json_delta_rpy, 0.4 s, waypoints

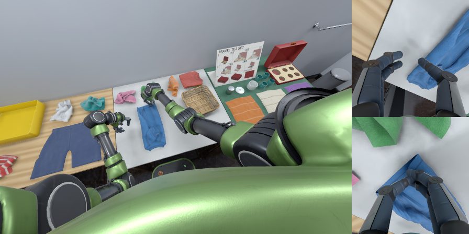R 657 47 814, 0 0 -100, -53 -85 0, 0, tips 0 2 143, 12 0 145, -12 0 146. L 465 234 907, 0 0 -100, 50 -87 0, 32, tips 0 25 145, 12 -24 147, -12 -24 147. Base. Camera 94 -16 1658, 42 -12 -90, -27 -96 0

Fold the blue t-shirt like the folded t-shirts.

{"right": {"position": {"x": 2.4, "y": -4.8, "z": -7.8}, "rotation": {"roll": -0.1, "pitch": 0.1, "yaw": -1.9}, "thumb": {"thumb_x": 0.0, "thumb_y": 23.0, "thumb_z": -16.5}, "index": {"index_x": 0.0, "index_y": -18.5, "index_z": -11.4}, "middle": {"middle_x": 0.0, "middle_y": -19.9, "middle_z": -12.0}}, "left": {"position": {"x": 0.1, "y": 0.1, "z": -0.1}, "thumb": {"thumb_x": 0.0, "thumb_y": -0.1, "thumb_z": 0.0}, "index": {"index_x": 0.0, "index_y": -0.1, "index_z": -0.1}, "middle": {"middle_x": 0.0, "middle_y": -0.1, "middle_z": 0.3}}}
